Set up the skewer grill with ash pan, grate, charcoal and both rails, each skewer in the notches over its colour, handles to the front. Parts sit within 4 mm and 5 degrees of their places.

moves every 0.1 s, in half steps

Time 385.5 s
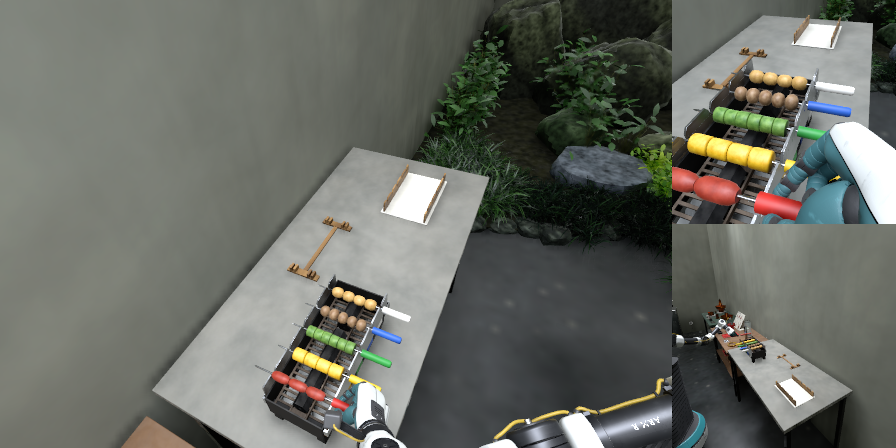C544 R487701328445580526544500590004t515532624i516559626m507544568r491540560l480537556e577690300

R505510509
R506520515
R506524515500502502500
R506526513
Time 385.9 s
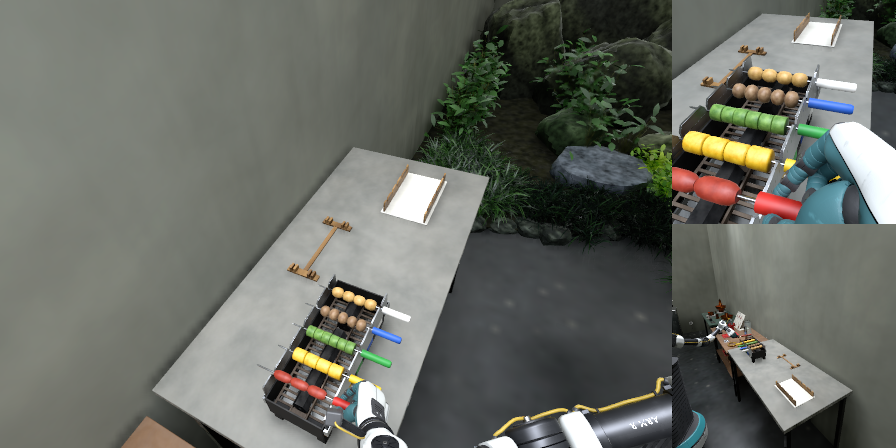C544 R487705330445579527544500590004t515532624i516559626m507544568r491540560l480537556e578693302

R505526511
R507528509
R505528505
R504528501
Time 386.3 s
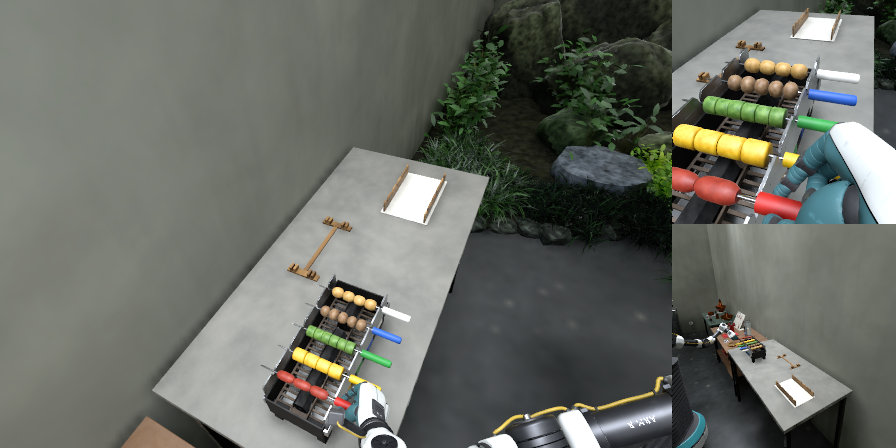C544 R487711332445579527545500589004t515532624i516559626m507544568r491540560l480537556e579696304

R504528499
R504526499
R504524499
R504514499
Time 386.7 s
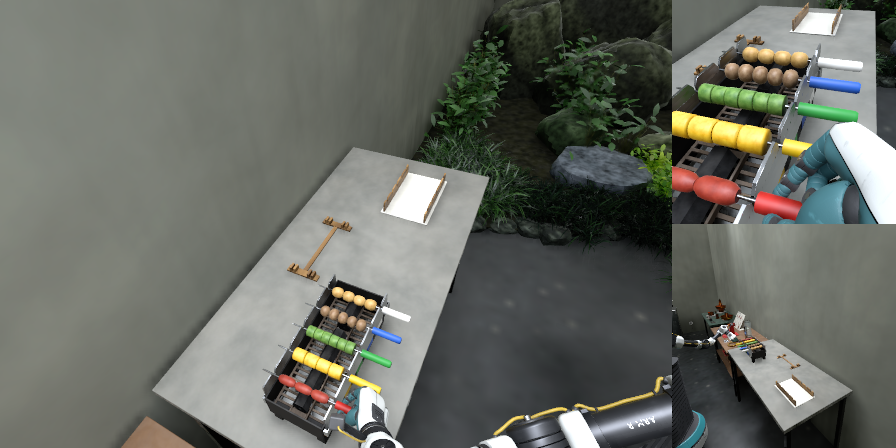C544 R487717332445579527545500589004t515532624i516559626m507544568r491540560l480537556e580698304

hold
hold
Rt501515495i503483493l500499501
Rt500507498i501492497
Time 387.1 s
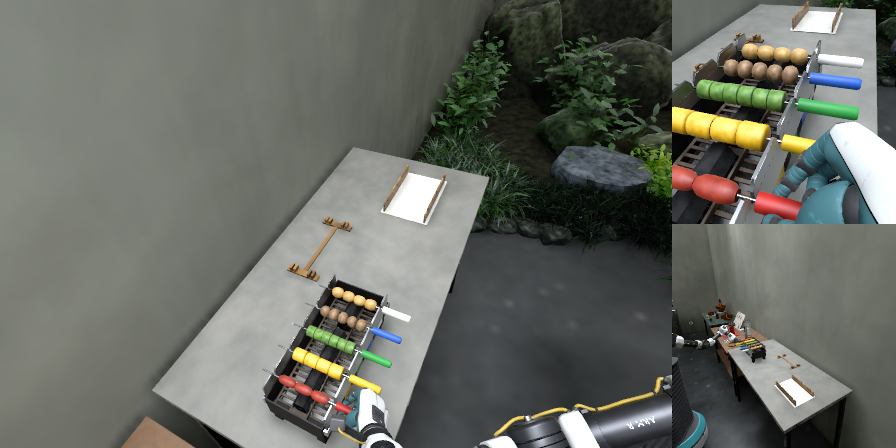C544 R487718332445579527545500589005t515531624i516558625m507544568r491540560l480537557e580699304

Rt500499500i500501500l500501500
Rt500498500i499503500l500501499
Rt500496500i499504500
Rt500488500i499514500m500500502r500500502l500500501
